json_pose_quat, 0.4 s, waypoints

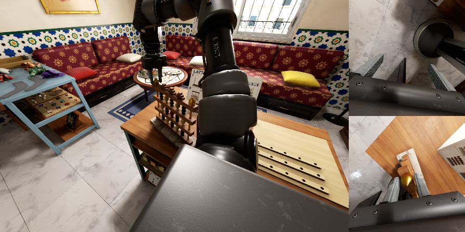R 464 -570 1063, 0 0 -100, -51 -86 0, 36. L 376 87 974, 0 0 -100, -98 -22 0, 110. Base. Head -62 40. Camera 90 -75 1339, 36 -68 -64, -88 -47 0
{"right": {"position": [0.464, -0.570, 1.063], "rotation": [0.001, -0.965, 0.264, 0.001], "gripper": 0.036}, "left": {"position": [0.376, 0.087, 0.974], "rotation": [0.001, 0.782, -0.624, 0.001], "gripper": 0.110}, "base": [0.000, 0.000, 0.000], "head": [-1.077, 0.697]}

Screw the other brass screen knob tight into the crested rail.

{"right": {"position": [0.464, -0.571, 1.063], "rotation": [0.001, -0.984, -0.181, 0.001]}, "head": [-1.076, 0.697]}
